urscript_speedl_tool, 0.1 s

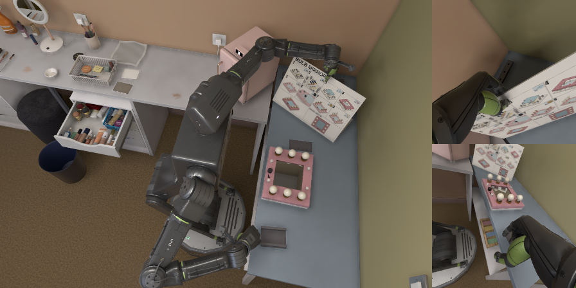R 121 1321 305, -14 96 23, 80 -3 61, 26, tips 15 18 124, 15 75 126, 6 43 74, -10 40 66, -21 39 59. L 564 1180 1042, -12 98 -13, -63 -18 -76, 0, tips 14 -41 123, 23 -52 125, 5 -53 125, -10 -44 56, -22 -41 51. Base. Camera 1441, 0 87 49, 100 0 0

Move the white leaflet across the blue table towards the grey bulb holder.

speedl(in_tool([0.000, 0.000, 0.000, 0.00, 0.00, 0.00]), a=5) # right
rq_move(185) # right
set_thumb([0.000, 0.000, 0.000]) # right
set_index([0.000, 0.000, 0.000]) # right
set_middle([0.000, 0.000, 0.000]) # right
set_ring([0.000, 0.000, 0.000]) # right
set_little([0.000, 0.000, 0.000]) # right
speedl(in_tool([0.005, -0.027, 0.008, 0.00, 0.00, 0.00]), a=5) # left
rq_move(255) # left
set_thumb([0.000, 0.000, 0.000]) # left
set_index([0.000, 0.000, 0.000]) # left
set_middle([0.000, 0.000, 0.000]) # left
set_ring([0.000, 0.000, 0.000]) # left
set_little([0.000, 0.000, 0.000]) # left
set_base([0.000, 0.000, 0.00])
